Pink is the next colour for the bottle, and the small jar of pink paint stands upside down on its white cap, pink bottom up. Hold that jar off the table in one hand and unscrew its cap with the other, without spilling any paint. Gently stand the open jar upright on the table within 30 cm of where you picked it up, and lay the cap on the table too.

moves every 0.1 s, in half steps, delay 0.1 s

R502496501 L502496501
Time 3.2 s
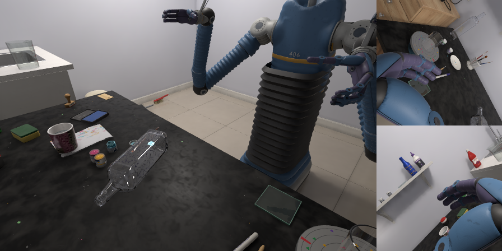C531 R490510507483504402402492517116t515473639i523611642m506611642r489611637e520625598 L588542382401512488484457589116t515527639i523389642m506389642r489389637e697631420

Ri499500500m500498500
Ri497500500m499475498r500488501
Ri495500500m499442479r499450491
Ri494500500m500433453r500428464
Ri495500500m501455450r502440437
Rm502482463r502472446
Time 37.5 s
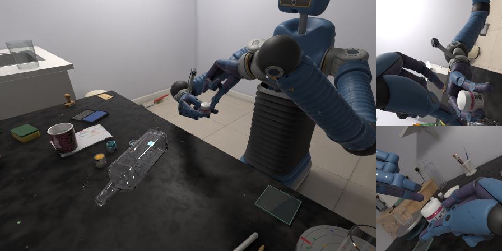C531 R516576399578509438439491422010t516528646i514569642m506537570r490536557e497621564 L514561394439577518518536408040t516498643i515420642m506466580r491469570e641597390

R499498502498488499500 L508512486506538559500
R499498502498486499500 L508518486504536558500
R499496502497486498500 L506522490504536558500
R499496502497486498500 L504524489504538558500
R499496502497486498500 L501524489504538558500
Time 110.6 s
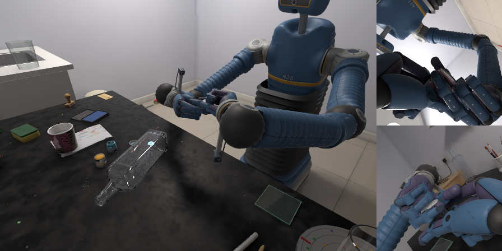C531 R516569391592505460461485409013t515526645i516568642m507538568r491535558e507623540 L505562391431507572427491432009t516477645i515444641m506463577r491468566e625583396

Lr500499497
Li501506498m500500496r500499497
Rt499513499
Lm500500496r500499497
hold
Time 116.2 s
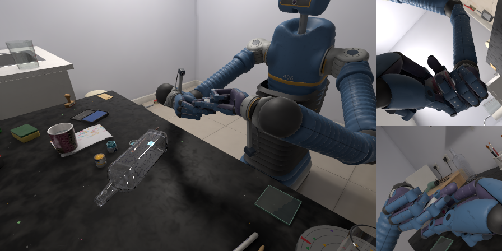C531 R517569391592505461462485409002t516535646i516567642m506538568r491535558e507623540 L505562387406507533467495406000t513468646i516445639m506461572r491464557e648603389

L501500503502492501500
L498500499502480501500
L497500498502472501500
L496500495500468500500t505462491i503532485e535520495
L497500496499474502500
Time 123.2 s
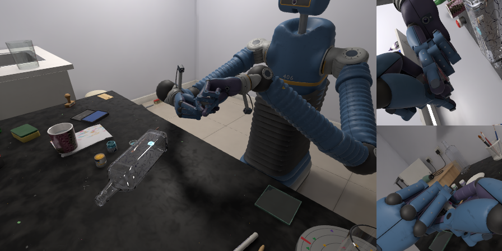C531 R517569391592505461461497408000t517540646i516561640m506538567r491535558e504619542 L510564377457522412590514459000t516461646i515450638m506460570r491464557e654620394

L505506503501480498500
hold
L504504497498496499500
hold
L503506499499494497500
L504508500499488497500
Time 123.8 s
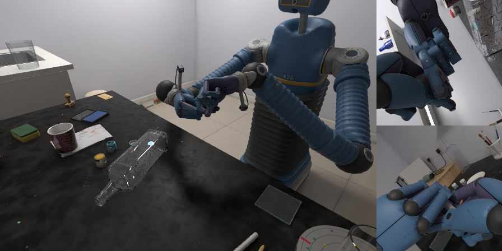C531 R517569391592504462462497408000t517541646i517561640m506538567r491535558e504618542 L511565377466524409594514469000t516461646i515450638m506460570r491464557e648622397

L504508500502482497500
L506510501504478497500
L506510501504476497500
hold
L503506499497492496500
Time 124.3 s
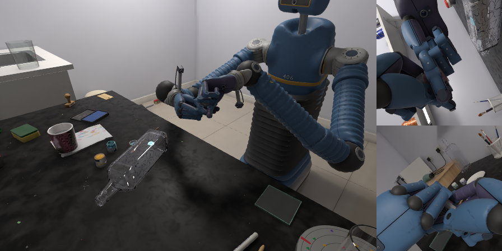C531 R517569391592504462462498407000t517541646i517561640m506538567r491535558e504619542 L512566378478528407597515482000t516461646i515450638m506460570r491464557e642622400

Rt501532490i503465482 Lt503467491i506531481
hold
R496488503
R496490503498502503500t502534490i503469485 L502504497497506498500t502465488i506534480
R498492503 L501500498494514499500
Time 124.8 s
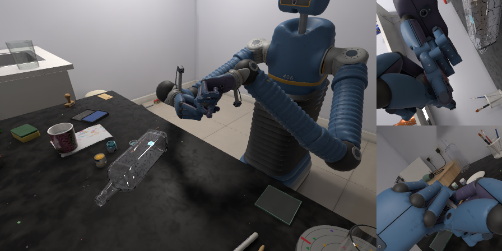C531 R517569391592504462462498408000t516539645i516558638m506538567r491535558e504619542 L512565378481528406598515484000t516459646i515451638m506460570r491464557e641622401

R501494503499502502500 L501498498493518501500t502463488
R501496503500502500500t501526494i502477491 L500496500493518501500t503462489i506533482
Rt500509498i500492498m500500499
Rt500499500i500500501m500500499 L502496501496504500500
Ri501500500m500501500
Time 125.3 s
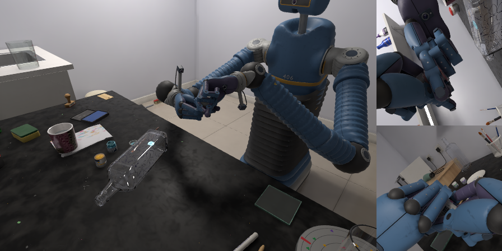C531 R518569391593504462462498407000t517539646i516558638m506538567r491535558e504619542 L511565378468525409595515471000t516461645i515451638m506460570r491464557e647622398

R501498503499500502500t499501500i500499500m500499500
Rt499501500i500499499m500499500
R502496501t499498500i500501499m500500499
Rt499498500
hold
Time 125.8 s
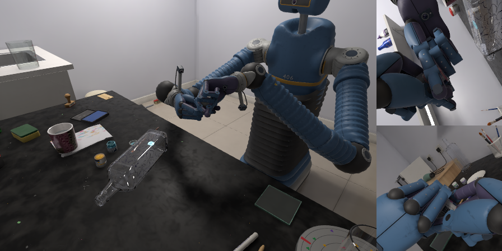C531 R518569391593504462462498407000t517535646i516562638m506537567r491535558e504619542 L511565378468524408594514470000t516461646i515451638m506460570r491464557e647622398

hold
Rt499493500i500505502m501500502r500498503 L499494502498508499500
Rt498487499i499509503m501496506r500497507 L496492500494520499500
Rt498485499i499509503m501498507r500496508 L489490499488536500500t502466490i506532483
Rt498489499i499504502m500496510r500499507 L486488501487548502500t501475493i505526488
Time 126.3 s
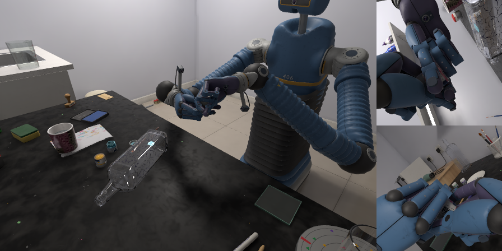C531 R517569391592504462462498407013t517525646i516570641m507535570r491533563e504619542 L510564378459522411591513461000t516461646i515451638m506460570r491464557e650621396

Ri499500501m500497511r500500505 L483488502486554501500t501470492i505529486
Rt498498499m500498507r500500504 L482488504487558499500t502461489i506533481
Ri500498500m500500503 L485490503488552500500
Ri500498500m500501502 L489490503492540502500t502461488
Rt498500500i500497500 L490494506493534501500
